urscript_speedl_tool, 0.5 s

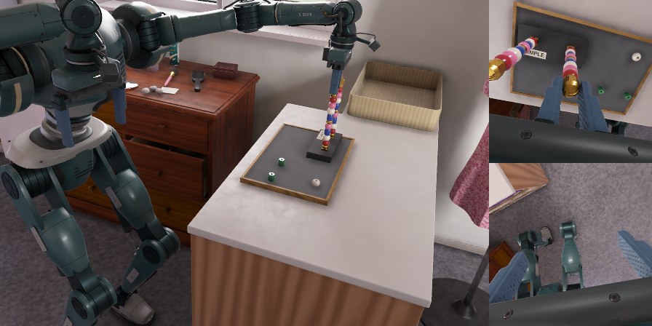R -259 384 734, 0 100 0, -57 0 -82, 110. L 279 454 1176, 0 100 -1, -37 -1 -93, 20. Base. Camera 685, 3 52 85, 100 -5 0

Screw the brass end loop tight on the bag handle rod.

speedl(in_tool([0.000, 0.000, 0.000, 0.00, 0.00, 0.00]), a=5) # right
rq_move(0) # right
speedl(in_tool([0.000, 0.000, 0.000, -0.01, 0.00, 0.01]), a=5) # left
rq_move(186) # left
set_base([0.000, 0.000, 0.000])
